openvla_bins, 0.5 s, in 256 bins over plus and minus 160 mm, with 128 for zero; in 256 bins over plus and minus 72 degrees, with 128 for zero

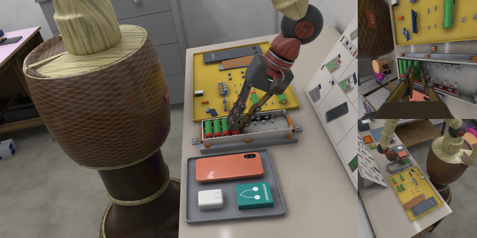R 150 9 813, -38 74 56, 93 32 19, 17. Camera 1314, -19 -79 -58

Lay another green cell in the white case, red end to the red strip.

128 128 128 128 128 128 62
